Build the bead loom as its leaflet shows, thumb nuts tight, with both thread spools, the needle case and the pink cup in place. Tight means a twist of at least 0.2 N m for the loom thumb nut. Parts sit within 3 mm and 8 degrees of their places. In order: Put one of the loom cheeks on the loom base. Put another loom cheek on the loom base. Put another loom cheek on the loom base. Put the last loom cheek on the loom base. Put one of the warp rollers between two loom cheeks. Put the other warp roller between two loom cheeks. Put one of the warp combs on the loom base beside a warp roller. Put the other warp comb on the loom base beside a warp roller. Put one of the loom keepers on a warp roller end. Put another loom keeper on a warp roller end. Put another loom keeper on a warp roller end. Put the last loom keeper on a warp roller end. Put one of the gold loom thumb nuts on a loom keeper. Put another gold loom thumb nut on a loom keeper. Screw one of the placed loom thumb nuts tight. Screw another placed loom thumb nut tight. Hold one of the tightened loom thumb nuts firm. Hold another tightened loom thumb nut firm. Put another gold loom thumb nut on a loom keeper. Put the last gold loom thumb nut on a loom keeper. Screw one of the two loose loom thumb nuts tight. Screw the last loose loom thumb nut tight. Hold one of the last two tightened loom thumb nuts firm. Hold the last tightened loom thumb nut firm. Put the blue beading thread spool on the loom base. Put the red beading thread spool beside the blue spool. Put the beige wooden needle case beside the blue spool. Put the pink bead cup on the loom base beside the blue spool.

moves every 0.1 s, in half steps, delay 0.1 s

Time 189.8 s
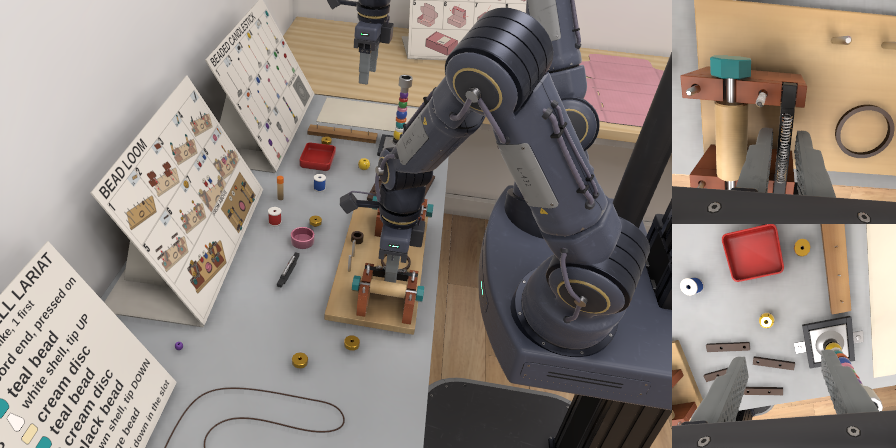C539 R523651571500600500529500596061e590567539 L532692451500600500519500598018e547571407

L494436500500494500500
L482414505500482500500
L454430514500460500507
L425480524500432500500
L402526531500414500500
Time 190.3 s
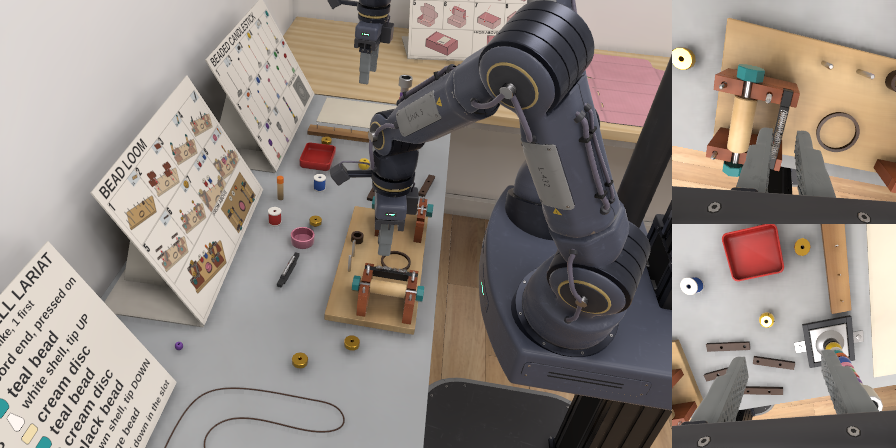C539 R523651571499600500529500596061e590567539 L526677453500600500499500600020e554566401

L395546533500408500500e437544563
L397550533500408500500
L398552531500406500500
L404548531501414502500
L413544528501422502500
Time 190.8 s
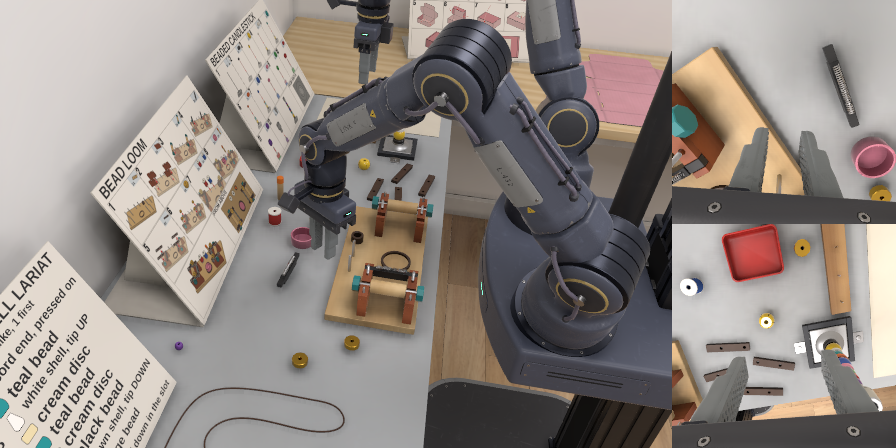C539 R523651571499600500529500596061e590567539 L501687461501600500431501573025e540577417

L431534522501438502500
L453522514499456502500
L473512507499474502500
L489504503
hold
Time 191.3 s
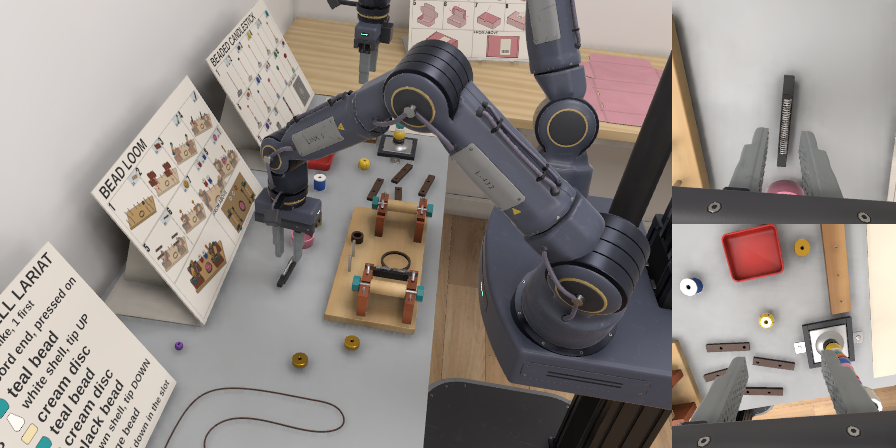C539 R523651571500600500529500596061e590567539 L485696466500600500405501530025e533588427

hold
hold
hold
L503522497
L503544497
L502550499
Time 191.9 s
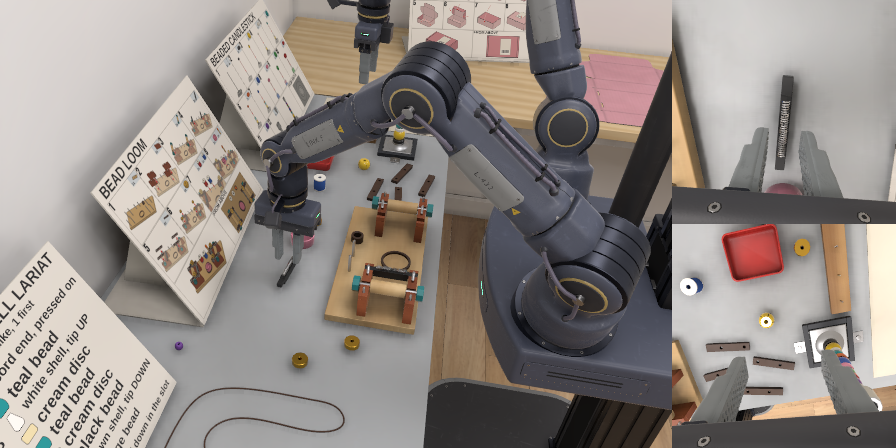C539 R523651571500600500529500596061e590567539 L485697466500600500405500531025e532589428

L500536500
L501520498
L501508496
hold
hold
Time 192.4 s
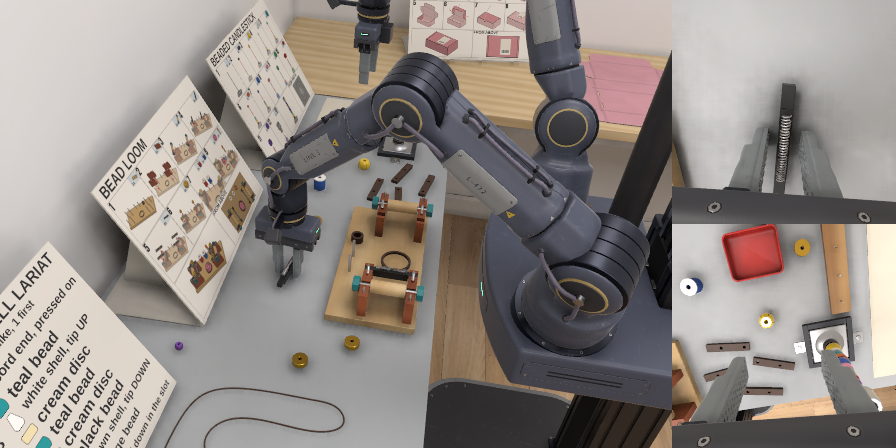C539 R523651571500600500529500596061e590567539 L485705466500600500405500531025e529593430

L502498499502500501475
hold
L502498499500500500500
hold
hold
hold
